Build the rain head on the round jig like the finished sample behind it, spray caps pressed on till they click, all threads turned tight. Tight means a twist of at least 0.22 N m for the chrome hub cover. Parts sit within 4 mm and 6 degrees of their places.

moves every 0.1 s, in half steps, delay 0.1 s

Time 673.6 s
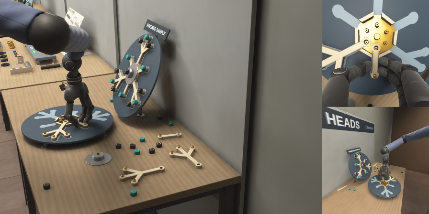C523 R414691672503600505558494581018t500479674i515519677m485520677e420572565

R498472498t500500501i500503500m500502500
R503456494498496500500t500497502i500504501m500504501
R532452482498478500500t500496502i500504501m500504501
R561456467498458500500t500496501i500503501
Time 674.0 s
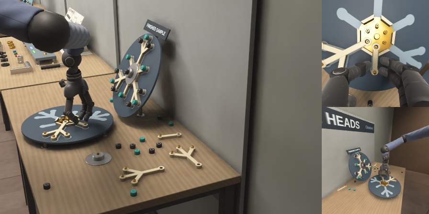C523 R417684671503600505552495585024t500476676i515523677m485523677e420568563

R584474455498444500500t500497501m500502501
R595492449498436500500
R600500446498432500500i500501500
R602500446498430498500t500499500
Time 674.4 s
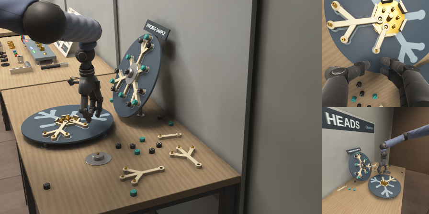C523 R437681660500600504510496599029t500474677i515525678m485525678e419560556

R602500444498430498500
R602500444498430498500
R602498444498428498500
R602498444498428498500
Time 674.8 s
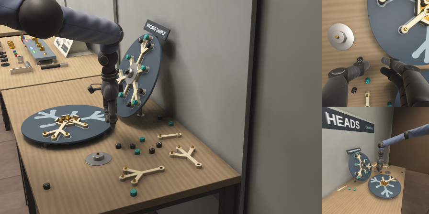C523 R456682650499600503466497594029t500473676i515525678m485525678e418557554

R602500444500430498500e505492507
R602500446500430498500
R600498446499432496500
R598500446498432498500
